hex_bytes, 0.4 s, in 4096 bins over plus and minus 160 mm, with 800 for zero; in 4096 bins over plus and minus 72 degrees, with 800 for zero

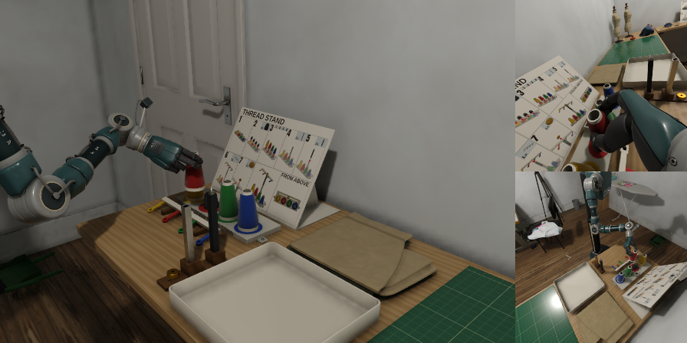R -196 427 1227, 59 61 52, 67 -1 -74, 36, tips 15 21 124, 24 71 126, 6 73 125, -9 41 58, -21 41 52. Base. Camera 1384, -1 35 94, 100 2 0

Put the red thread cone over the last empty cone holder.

9268569A08087ED7F4C6F8008008008008008008008008007F480A7EE7FA8117EF800800800
